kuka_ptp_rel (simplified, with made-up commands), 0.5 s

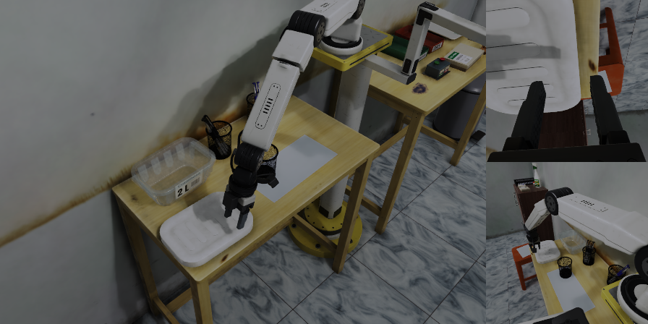R joints -19 76 52 -9 38 26, 727 190 832, 25 -1 -97, 2 100 -1, 39. Camera 1168 725 1671, -48 -55 -68, -75 67 -1

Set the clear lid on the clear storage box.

PTP_REL {A1 -0.23, A2 6.30, A3 -7.50, A4 0.14, A5 1.21, A6 0.00}
